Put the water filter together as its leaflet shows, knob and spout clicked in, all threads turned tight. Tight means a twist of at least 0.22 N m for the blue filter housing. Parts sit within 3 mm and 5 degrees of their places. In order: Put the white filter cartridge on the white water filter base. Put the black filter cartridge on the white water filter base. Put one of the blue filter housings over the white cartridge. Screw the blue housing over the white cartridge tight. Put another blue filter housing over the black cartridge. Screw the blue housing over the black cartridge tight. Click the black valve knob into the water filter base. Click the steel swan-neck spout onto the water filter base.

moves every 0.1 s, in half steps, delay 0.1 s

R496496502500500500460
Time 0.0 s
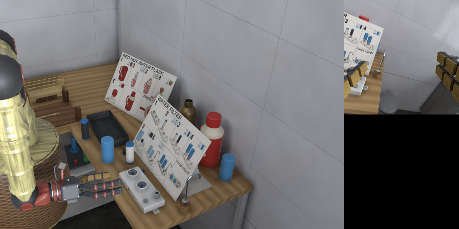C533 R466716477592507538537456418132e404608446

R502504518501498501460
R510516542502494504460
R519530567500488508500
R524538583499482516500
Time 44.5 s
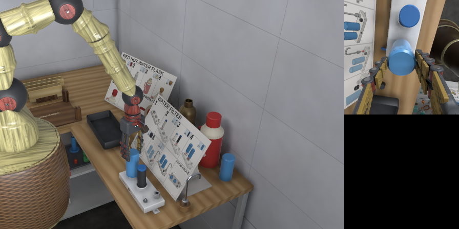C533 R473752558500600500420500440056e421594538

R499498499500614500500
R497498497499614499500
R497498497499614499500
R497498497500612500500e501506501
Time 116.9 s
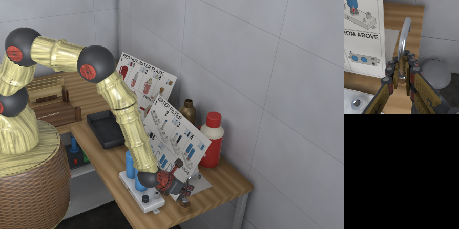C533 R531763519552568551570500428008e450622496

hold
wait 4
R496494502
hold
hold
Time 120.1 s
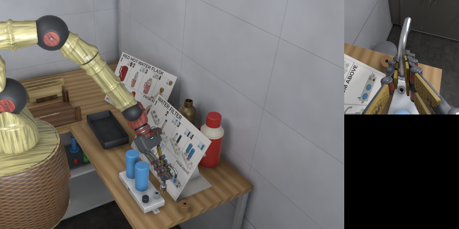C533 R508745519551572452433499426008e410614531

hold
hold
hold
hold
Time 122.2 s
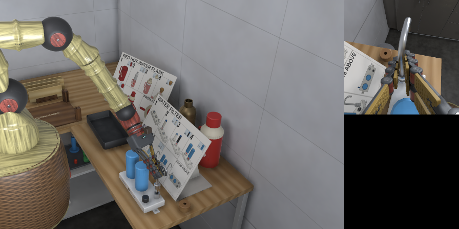C533 R501750526552568448430499429008e411617537

R500498497
R500500497
R500504497
R499508499
R499510499
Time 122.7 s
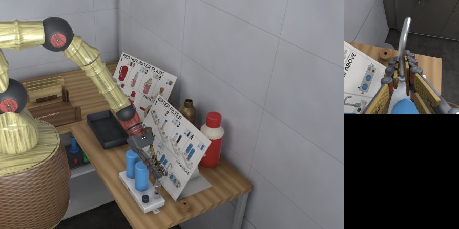C533 R502751526552568448430499429008e412618537

R499510499
R497508497
R499508499501500499500
R499510499
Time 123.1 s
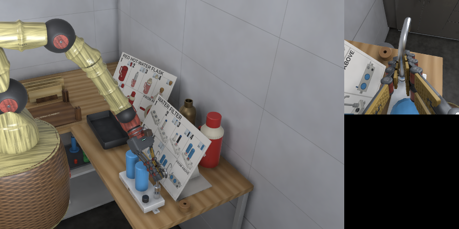C533 R502753526552568448430499429008e413619538

R499510499
R499508499
R499504499
hold
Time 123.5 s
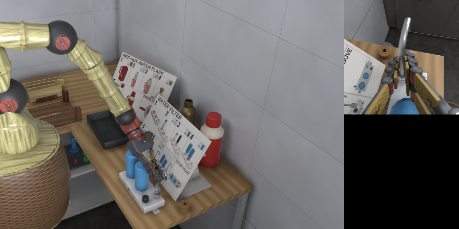C533 R501756526552568448430499429008e415621538

hold
R500498497
R500504497
R499510499
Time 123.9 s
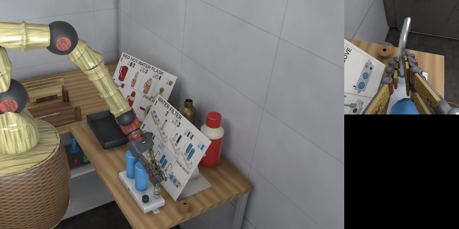C533 R501756526552568448430499429008e415621538

R499510499
R499514499
R499514499
R499516499
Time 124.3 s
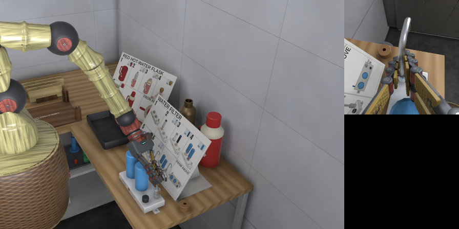C533 R501757526551568448429499429008e416622539

hold
hold
R499508499
R499500499
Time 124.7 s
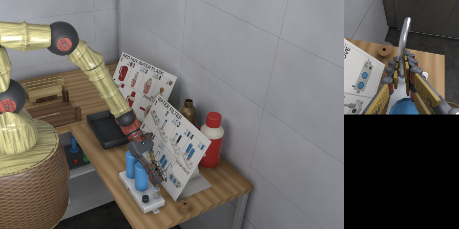C533 R501757526551568448429499429008e417622539

R499496499
R499494499
Re522482509
R500492500
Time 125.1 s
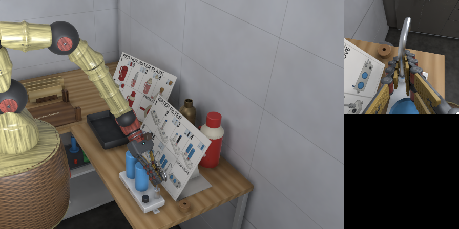C533 R501757526551568448429499429008e416621539

hold
hold
R497496497
hold
hold
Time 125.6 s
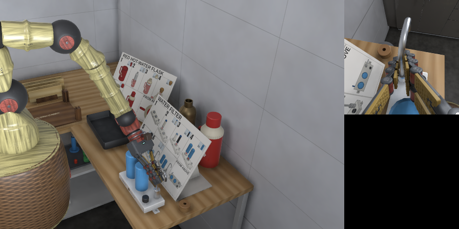C533 R501757526551568448429500429008e417620539

hold
R499496499500500500500
hold
hold
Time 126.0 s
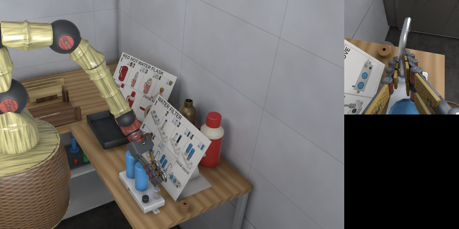C533 R501757526551569449430500429008e417620539

hold
R499496499499500499522
hold
hold
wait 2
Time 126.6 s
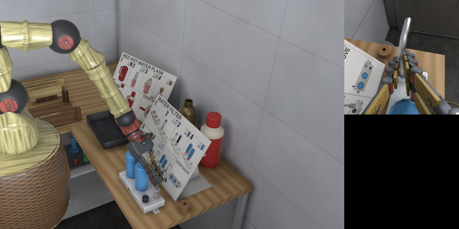C533 R501757526552569449430500429010e417620539

hold
hold
hold
R499498499
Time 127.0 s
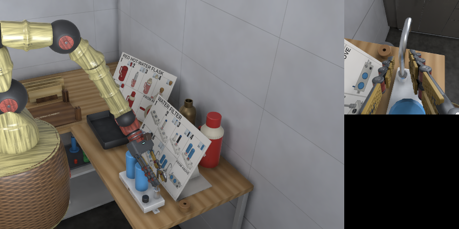C533 R501757526552568449430500429030e417620539

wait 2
R496494502
R485478513
R473456526
R462438538
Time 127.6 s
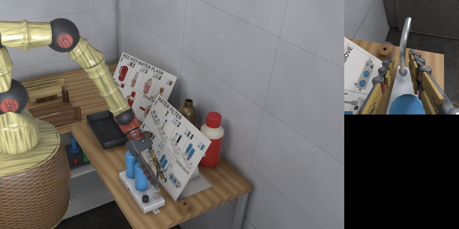C533 R500755528552568449430500429030e416619540

R454428544499500501500
R454420544
R456416541
R460420537
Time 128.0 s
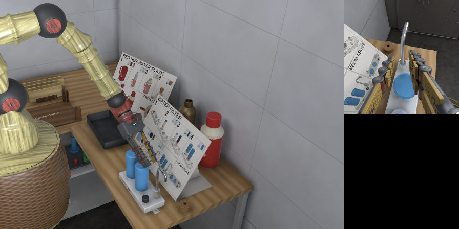C533 R490740537552568449430500428030e407608541

R464426532
R471436528
R475448521
R485468510
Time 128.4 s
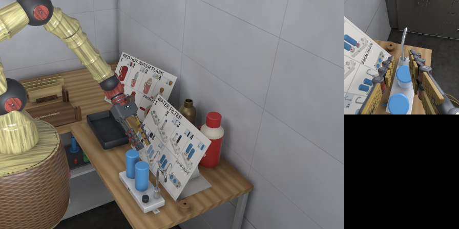C533 R483726544552568449430500428030e398598539

hold
hold
hold
hold
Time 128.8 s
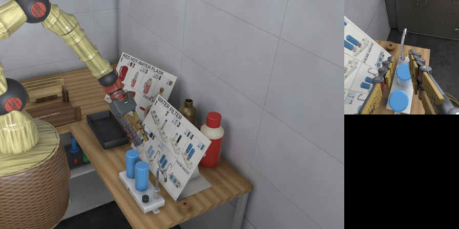C533 R482724545552568448430499429030e396595539

hold
hold
hold
hold
hold
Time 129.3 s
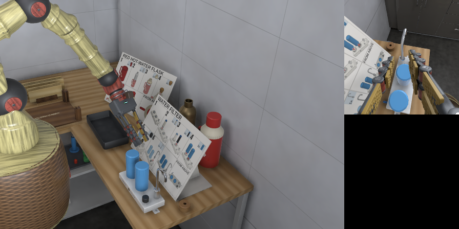C533 R482723545552568448430499429030e396595539

hold
hold
hold
hold
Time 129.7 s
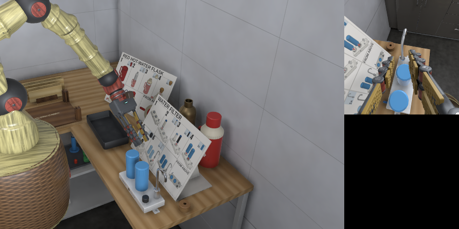C533 R482723545552568448430499429030e396595539

hold
hold
hold
hold
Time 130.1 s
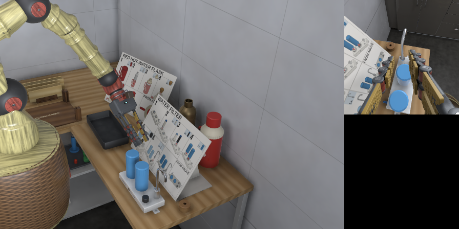C533 R482723545552568448430499429030e396595539

done
